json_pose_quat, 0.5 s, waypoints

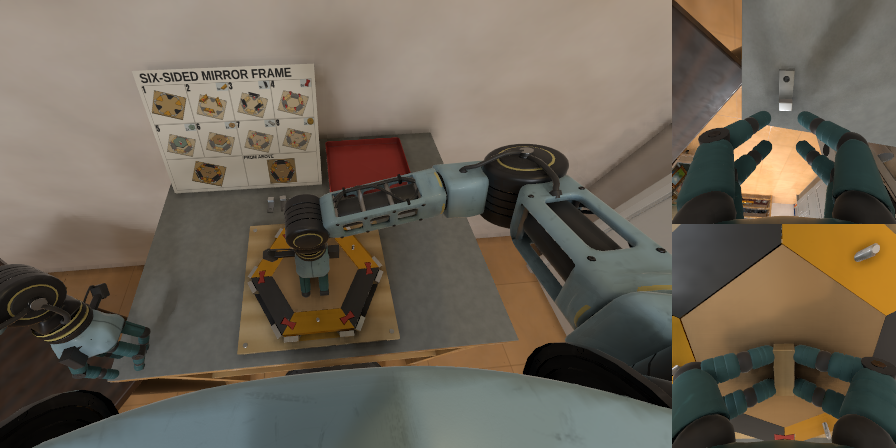R 342 23 24, 1 0 -100, 100 0 1, 13, tips 19 -14 108, 19 14 108, -19 15 108, -19 -14 108. L 198 380 42, -27 -6 -96, 22 -97 0, 27, tips 19 22 131, 19 -21 131, -19 -21 131, -19 22 131. Base. Head -5 58. Camera 121 -4 587, 53 -5 -85, -9 -100 0
{"right": {"position": [0.342, 0.023, 0.024], "rotation": [0.002, 0.708, 0.706, 0.001], "gripper": 0.013, "thumb": [0.019, -0.014, 0.108], "index": [0.019, 0.014, 0.108], "middle": [-0.019, 0.015, 0.108], "ring": [-0.019, -0.014, 0.108]}, "left": {"position": [0.198, 0.380, 0.042], "rotation": [0.016, 0.984, 0.111, -0.139], "gripper": 0.027, "thumb": [0.019, 0.022, 0.131], "index": [0.019, -0.021, 0.131], "middle": [-0.019, -0.021, 0.131], "ring": [-0.019, 0.022, 0.131]}, "base": [0.000, 0.000, 0.000], "head": [-0.088, 1.012]}

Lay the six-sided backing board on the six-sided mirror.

{"right": {"position": [0.342, 0.023, 0.023], "rotation": [-0.001, 0.705, 0.710, 0.001], "gripper": 0.000, "thumb": [0.019, -0.014, 0.107], "index": [0.019, 0.014, 0.107], "middle": [-0.019, 0.014, 0.107], "ring": [-0.019, -0.014, 0.107]}, "left": {"position": [0.199, 0.379, 0.032], "rotation": [0.015, 0.985, 0.103, -0.140]}}
